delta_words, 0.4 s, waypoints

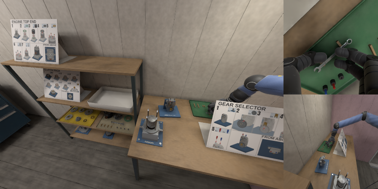R 600 615 520, -5 97 22, -57 -21 79, 17, tips 0 -20 158, 15 19 160, -15 19 160. Base. Camera 1452, 0 62 79, 100 1 0

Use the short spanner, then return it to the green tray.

R up 7 close 1t500500500i500500500m500501500 B500500500
